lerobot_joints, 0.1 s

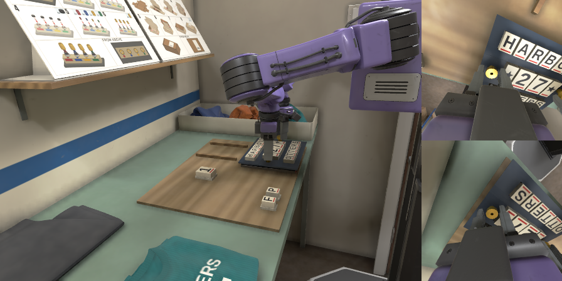R joints 77 56 75 124 -85 -88 -132, 373 -176 64, 0 0 -100, -76 64 0, 34. L joints 78 28 74 113 -82 -90 129, 364 36 63, 0 1 -100, 22 -98 -1, 34. Torso joints 793. Base. Camera 118 952 452, 43 -84 -33, -90 -44 -5
{"right_j1.pos": 76.7, "right_j2.pos": 55.7, "right_j3.pos": 75.4, "right_j4.pos": 123.6, "right_j5.pos": -85.4, "right_j6.pos": -87.5, "right_j7.pos": -132.3, "right_grip.pos": 37, "left_j1.pos": 78.1, "left_j2.pos": 27.7, "left_j3.pos": 74.4, "left_j4.pos": 113.3, "left_j5.pos": -82.1, "left_j6.pos": -90.2, "left_j7.pos": 128.6, "left_grip.pos": 37, "t1.pos": 793.5, "forward.pos": 0.0, "left.pos": 0.0, "turn_left.pos": 0.0}

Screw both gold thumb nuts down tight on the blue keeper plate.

{"right_j1.pos": 76.6, "right_j2.pos": 55.7, "right_j3.pos": 75.5, "right_j4.pos": 123.7, "right_j5.pos": -85.6, "right_j6.pos": -87.7, "right_j7.pos": -161.6, "right_grip.pos": 37, "left_j1.pos": 79.6, "left_j2.pos": 27.6, "left_j3.pos": 73.0, "left_j4.pos": 113.5, "left_j5.pos": -82.0, "left_j6.pos": -88.1, "left_j7.pos": 161.3, "left_grip.pos": 37, "t1.pos": 793.6, "forward.pos": 0.0, "left.pos": 0.0, "turn_left.pos": 0.0}
